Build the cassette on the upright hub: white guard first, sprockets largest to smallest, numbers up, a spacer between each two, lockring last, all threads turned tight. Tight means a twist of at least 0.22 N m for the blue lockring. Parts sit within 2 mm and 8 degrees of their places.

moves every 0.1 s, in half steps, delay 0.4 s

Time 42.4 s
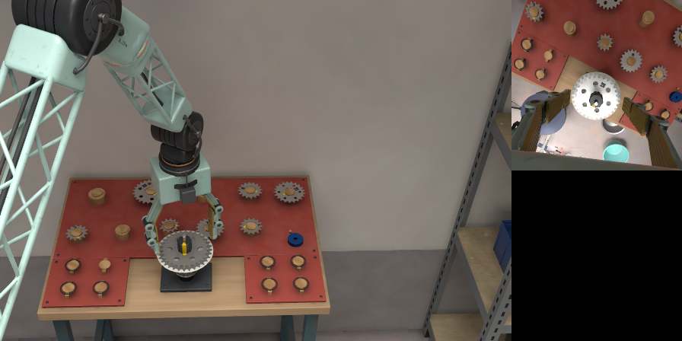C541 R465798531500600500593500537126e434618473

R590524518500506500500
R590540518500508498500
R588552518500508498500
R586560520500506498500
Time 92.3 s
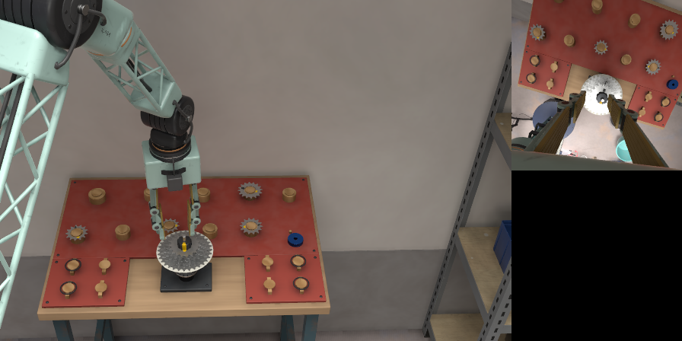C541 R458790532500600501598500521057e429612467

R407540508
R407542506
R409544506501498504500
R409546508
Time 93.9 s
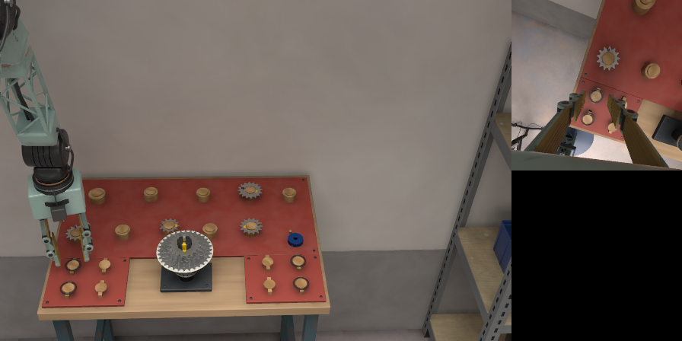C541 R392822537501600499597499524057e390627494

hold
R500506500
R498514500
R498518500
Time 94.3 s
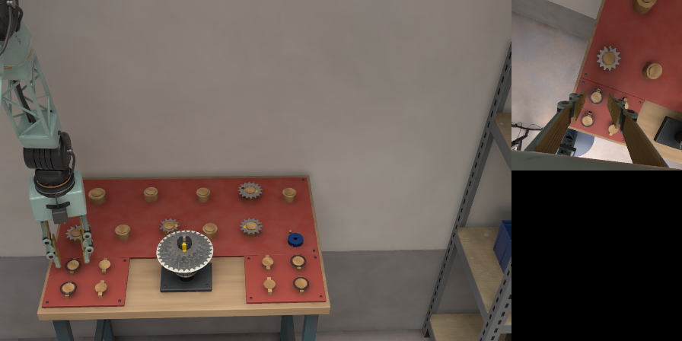C541 R392823537500600500597500524057e390628495

R500518500
R500514500
hold
R500500500
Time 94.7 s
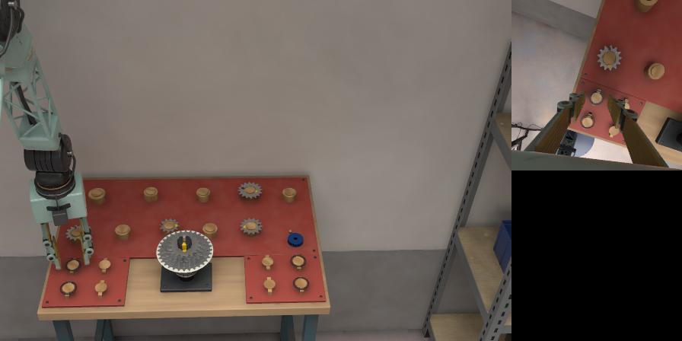C541 R392825537500600499597500524057e390629496

R500500500502500500473
hold
R500500500500500500500
hold
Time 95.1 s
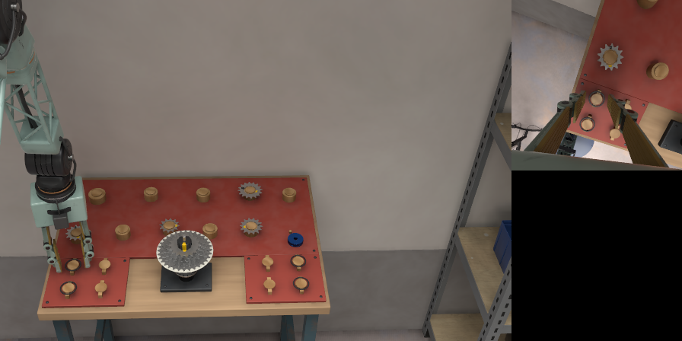C541 R392827537500600500597500524057e390631498

hold
hold
R500498500
R500488500
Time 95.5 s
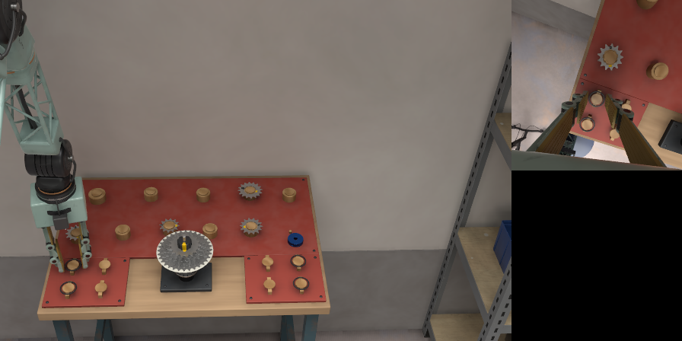C541 R392827537500600500597500524040e390631498

R504476499
R519460498
R537448497
R560440496
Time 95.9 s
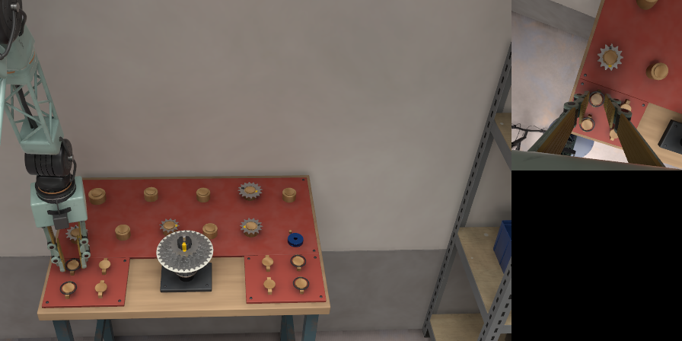C541 R392827537500600500597500524039e390631498

R575440495
R583444494
R585446493
R587446493
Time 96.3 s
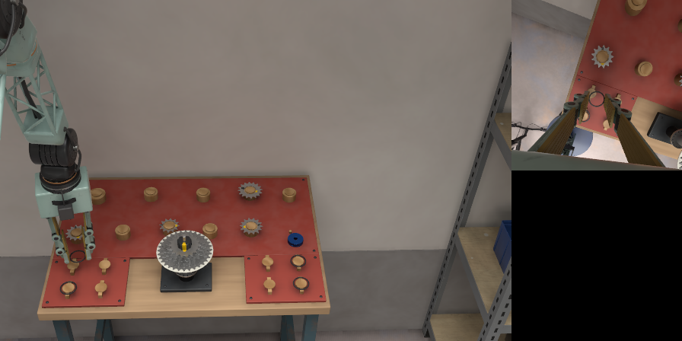C541 R398817536500600501597500524039e393625492

R587446493
R587446493
R587448493
R589450494
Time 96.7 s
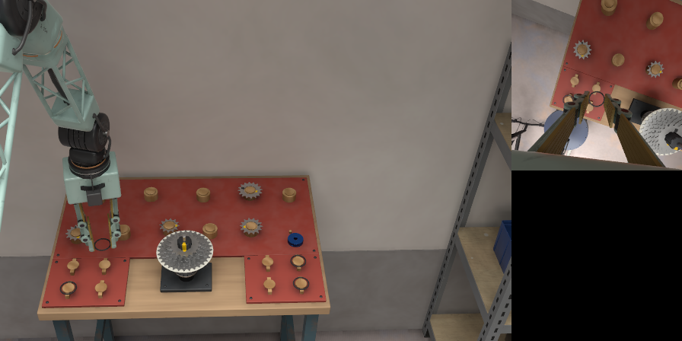C541 R416804535499600501597501524039e405617481

R591454496
R593464494
R595476493
R585496493
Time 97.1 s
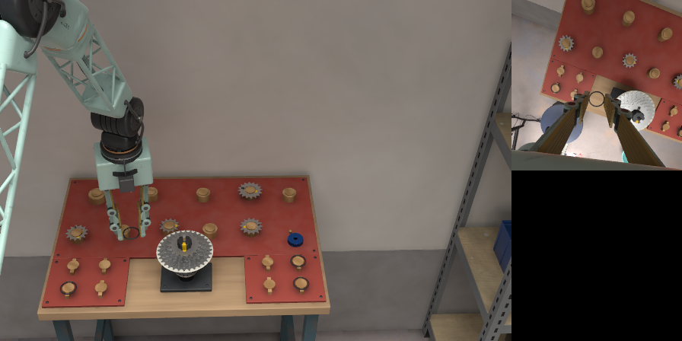C541 R435792533499600501597501524039e414611471

R570516496
R547536499
R527546499
R511540498
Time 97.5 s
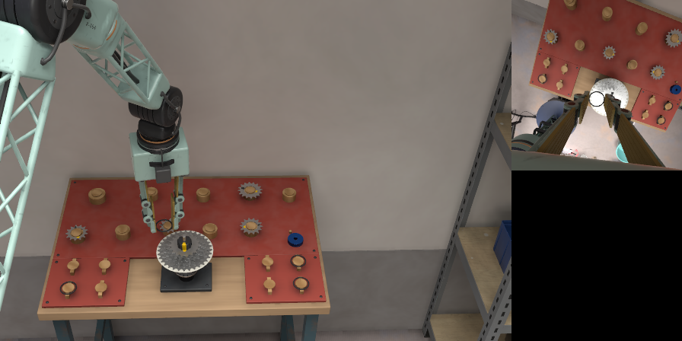C541 R455785532498600500597502524039e424609464

R502528498
R498512500
hold
hold
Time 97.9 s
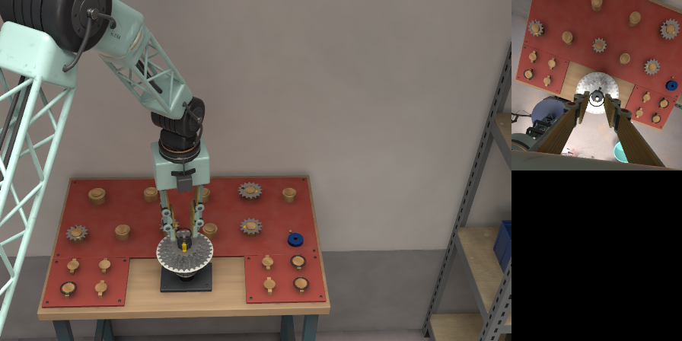C541 R464793531499600500597501524039e432613467

hold
R500502500
R500504500
R500504500
R500506500
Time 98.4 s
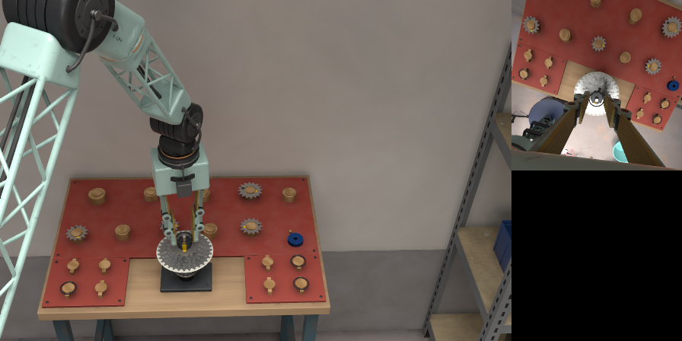C541 R464795531500600500597500524039e432615469

R500510500
R500514500
R500514500
R500512500
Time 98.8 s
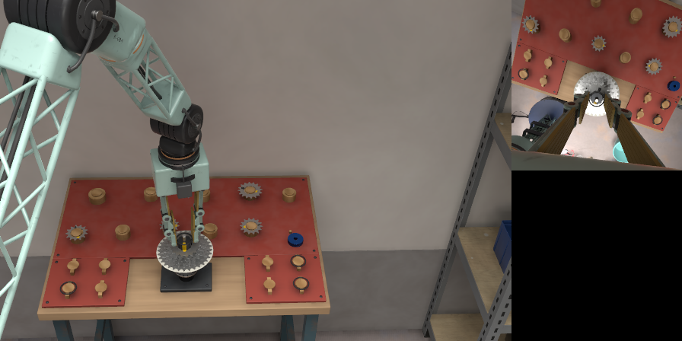C541 R464796531500600500597500524039e433615470

R500512500
R500510500
R500506500
hold
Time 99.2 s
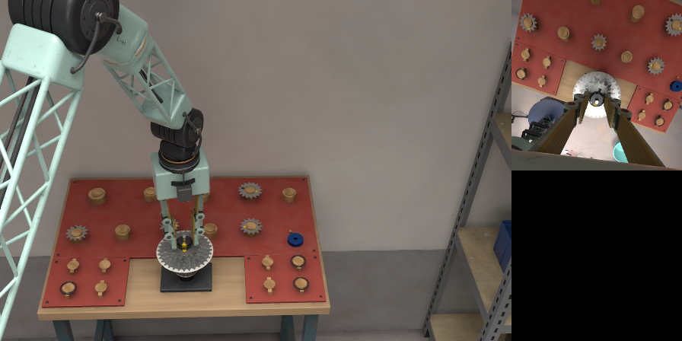C541 R464799531500600500597500524039e434617471

hold
R500502500500500500515
hold
hold
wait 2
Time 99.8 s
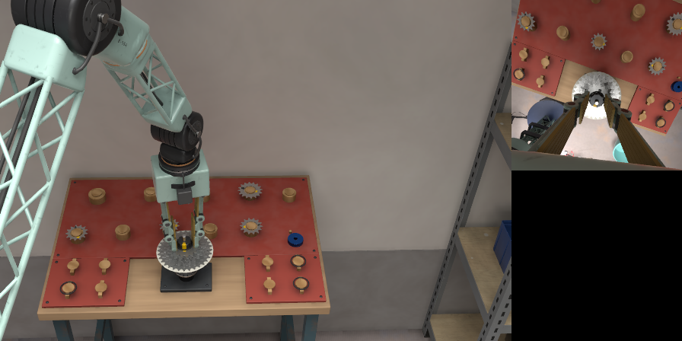C541 R464800531500600500597500524039e434618472

hold
R500500500500500500531
R500488500
R502472502
